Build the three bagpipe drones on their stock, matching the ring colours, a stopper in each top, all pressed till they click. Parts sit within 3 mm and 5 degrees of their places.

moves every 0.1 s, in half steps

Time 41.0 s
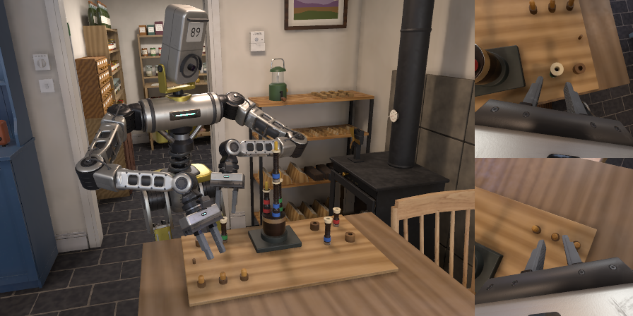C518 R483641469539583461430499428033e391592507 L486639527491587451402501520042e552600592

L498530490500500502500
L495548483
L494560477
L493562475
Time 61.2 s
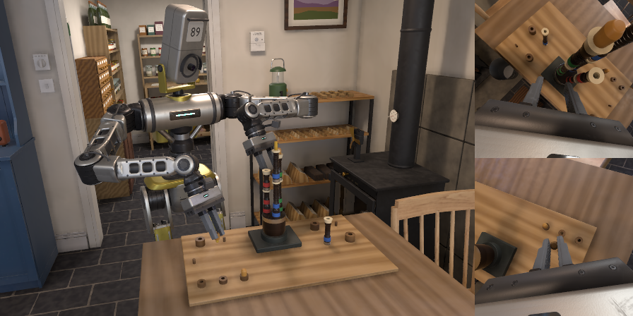C518 R484630475539585464432500427014e391587506 L527608535535587464428500431042e564565599

R556428561500484500500 L573556524498516498500
R558430563500482500500 L575560501498516498500
R560432564500482500500 L576560480498516500500
R561434566500480500500e555462498 L573558465500516500500
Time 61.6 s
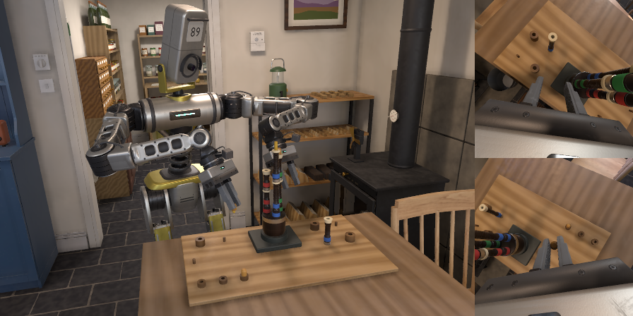C518 R496615488543585469442500419014e401581505 L543621536530586459420500440042e568570617

R561436566502480500500 L569554455498514498500
R561438566502482500500 L566552448498514498500
R561438568500482500500 L562550446498514498500
R561440570500480500500 L550542450498512500500e496508476
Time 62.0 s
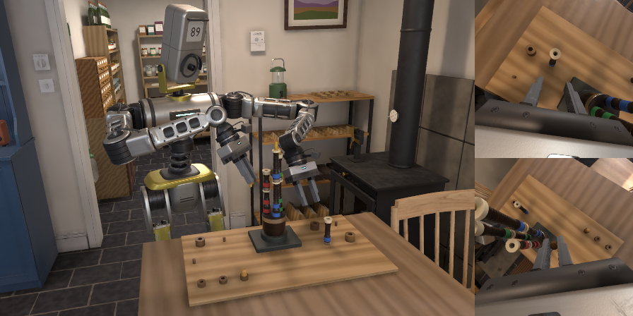C518 R511599505547585477456500410014e414573506 L559633525526585455413500450042e568574617

R559442569500480500500 L539532458498508500500e498502476
R553452560500484500500 L527522471500506498500e497506480
R543466547500486500500 L517514483e498506490
R528482532500490498500 L508506490498502500500
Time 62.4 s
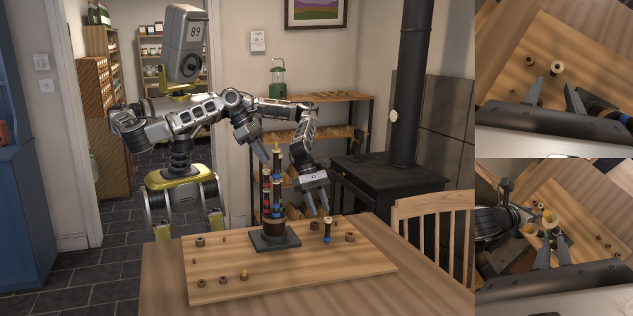C518 R521590517549585482467500406014e427566510 L564638520525585454411500454042e568574613

R515504518 L503504495
R507506507
R503506504500498500500
hold
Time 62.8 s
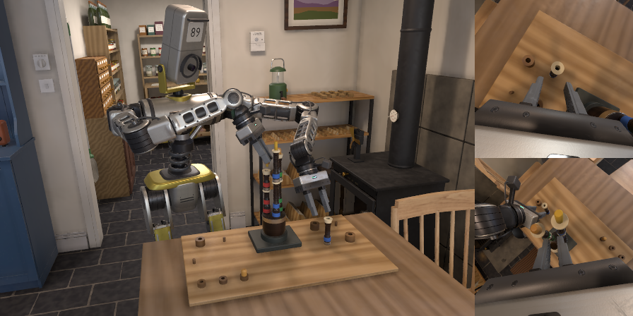C518 R523591519550585483468500405014e428567511 L564638519524585453411500454042e568575613

hold
hold
R498508500
R496518503
R496522503
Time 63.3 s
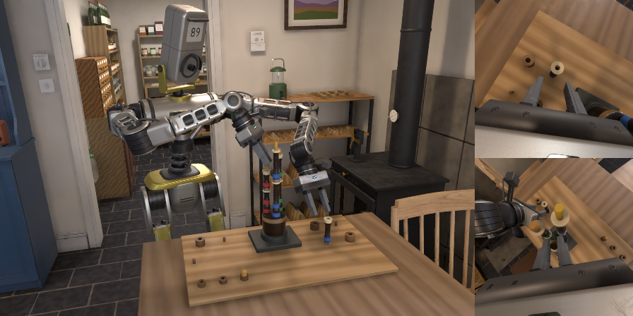C518 R522593519550585483469500405014e428568511 L564638519524585453411500454042e568575613

R498520500500500502500
R498520500
R500522500500500502500
R500522498500502502500
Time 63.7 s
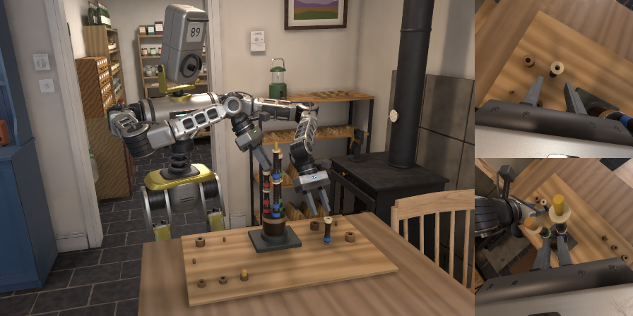C518 R522597520550585483468500405014e427570511 L564638519524585453411500454042e568575613

R498528498503502506500
hold
R498528498 L502502498
R498526498501500506500
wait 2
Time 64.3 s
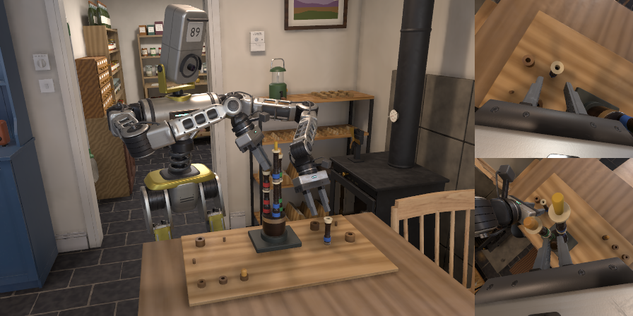C518 R522597520550585483468500405014e427570511 L564638519524585453411500454042e568575613

R498522498 L503510495
R500516498501500504500 L505522491
R500512498 L508538486
R500508498500500502500 L509548482
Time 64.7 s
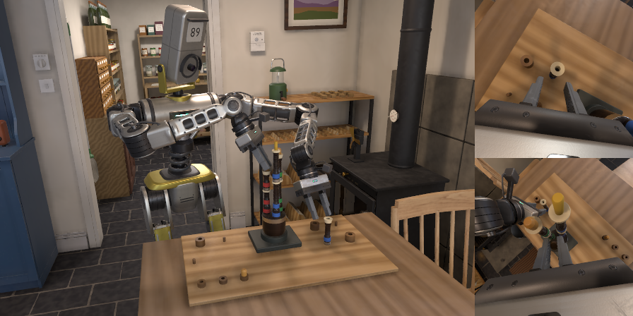C518 R522597520550585483468500405014e428570511 L565642518524585453411500454042e567577611

R500506498 L511552480
L510552478
L511548480
R500504500500500502512 L511542482
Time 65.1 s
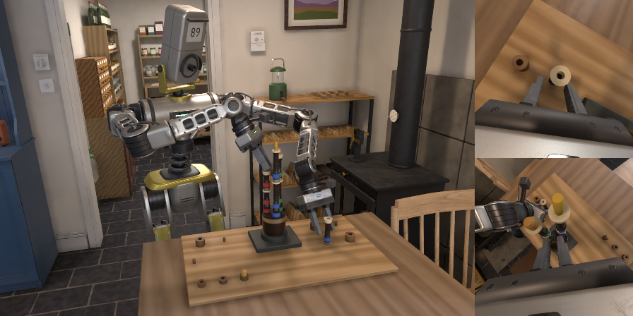C518 R522597520550585483468500405014e427570511 L567653513524585453411500454042e565582606

L509532484
L504522489
R500500500 L503510495
hold
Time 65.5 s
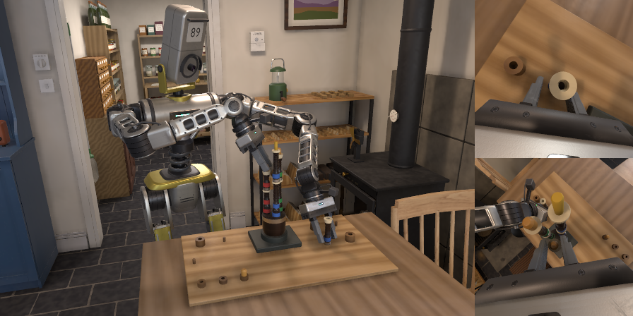C518 R522597520549586483468500405026e428570511 L569658511524585453411500454042e563584603

hold
L498500500500500500460
L500500500500500500460
L500500500500500500476
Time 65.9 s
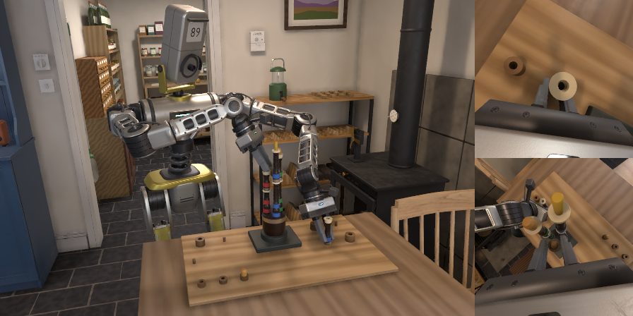C518 R522597519549586483468500405026e428570511 L569658511524585453411500454019e563584603

hold
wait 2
R494490501 L500488500
R487476504 L500472500
R475456508 L500452500
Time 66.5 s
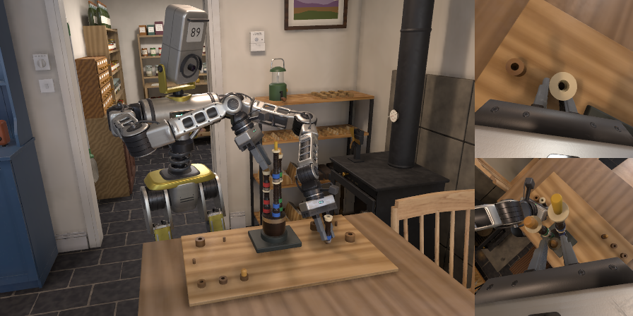C518 R521595520549586483468500405026e427569511 L569655511524585453411500454019e564583604

R467450506500500498508 L496440501e510466508
R460480483498506498500 L491426506502502500500e510462512
R459522454498512498500 L483416509502504500500
R467556439499514496500 L480408512500504500500
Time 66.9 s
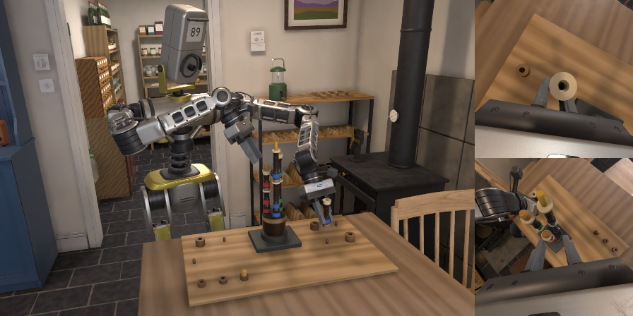C518 R513591516549585480464499407034e420567508 L567640512524585453411500455019e566576607

R472572434499514496500 L478404514500504500500
R476578433497514496500 L476400514500506502500
R476580433497514496500 L476400514500506502500
R476580433497514496500 L474400513500506500500
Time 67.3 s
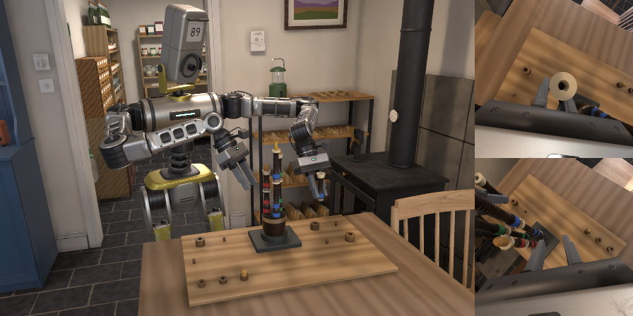C518 R507607502549583474454499411034e410577506 L561618515521585452409500459019e568569611

R476578433497514496500 L476400512e501462508
R476578435497514496500 L474400513500504500500e501462504
R476578433497514496500 L472400511500506500500e498462498
R474578435497514496500 L465404508502508500500
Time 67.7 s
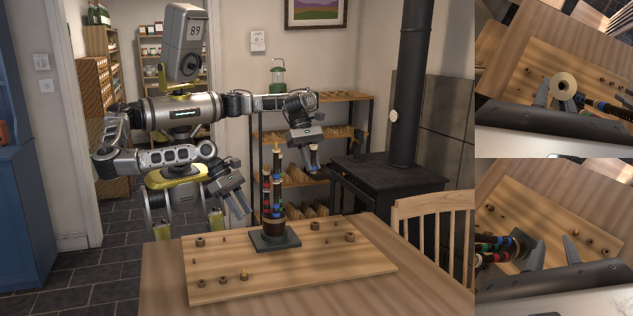C518 R502624487548581468445499416034e404585506 L556597518520585451407500462019e568561612

R477574437497514496500 L458404503502510500500
R480562443497512494500 L449406497500510500500
R482554454499510496500 L441416490500512502500
R487536470500506498500 L431428480500514502500
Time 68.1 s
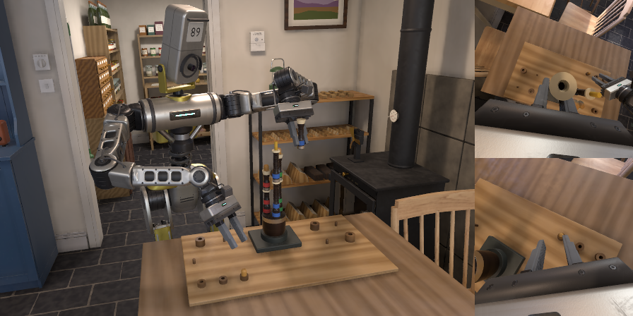C518 R498638475548579462438500422034e400592508 L545577517516585450405500470019e566553607

R493522483498504498500 L426442472500516500500
R496512491 L430456474500514500500
R499506494500502500500 L441470478500512500500
L463488484498508500500e489486482
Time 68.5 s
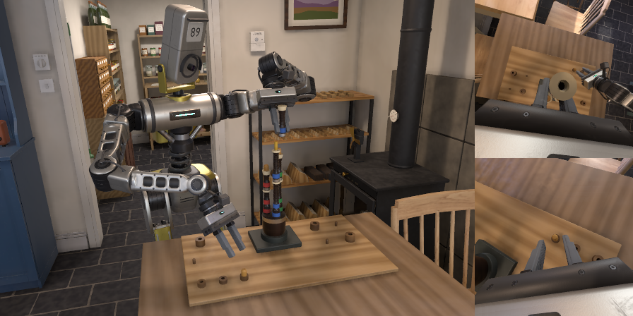C518 R497642472547579461436500423034e400594508 L530567512511585449402500480019e561547596

L481506493
L491510497500502500500
L496506499
hold
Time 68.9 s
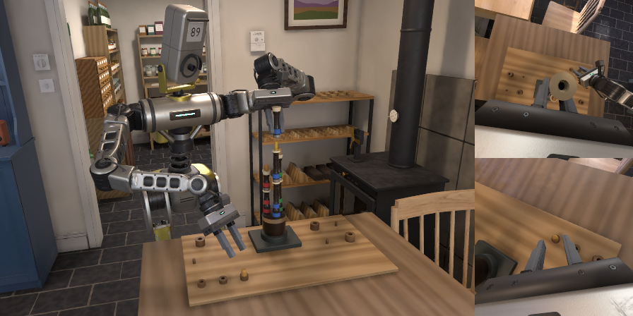C518 R497642472547579461436500423034e400594508 L528568511510585448402500482019e560547595

hold
hold
L498510502498500502500
L498520502
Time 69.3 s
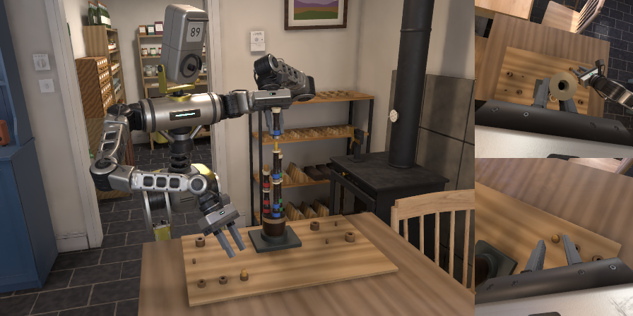C518 R497642472547579461436500423034e400594508 L527568511509585448402500482019e560547595

L498526502
L498524500
L500526500
L500528500
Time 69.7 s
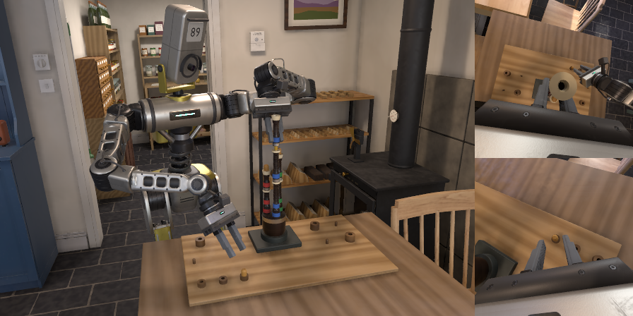C518 R497642472547579461436500423034e400594508 L527575511509585448402499482019e561550596

L500528500
L500526500502500500500
L500526502504500501500
R500502500 L500532502508500501500
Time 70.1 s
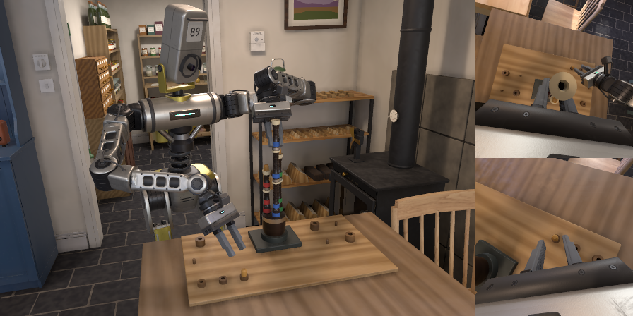C518 R497641472547579461436500423034e400594508 L527578512509585448402499482019e562552597

L502534502
L502532500
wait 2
R503510495 L502528500506500501500
R507522495 L502522500
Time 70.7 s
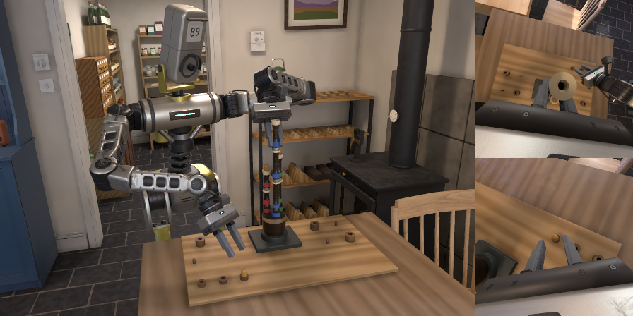C518 R497642472547579461436500423034e400594508 L527578511509585448402499482019e562552596

R511536492 L502518500504500501500
R514544487 L502514500
R518544485500498500500 L500512500502500502500
R520540486 L500510498
